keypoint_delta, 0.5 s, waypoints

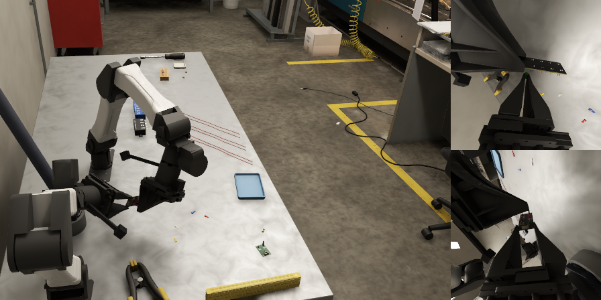R -220 757 944, 44 47 77, -37 87 -32, 29. L -184 771 940, -29 87 -39, 44 49 75, 4. Camera 865, 3 53 85, 100 -5 0

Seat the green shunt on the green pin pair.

R500500500496508497504491504 L495498506490499506494504512
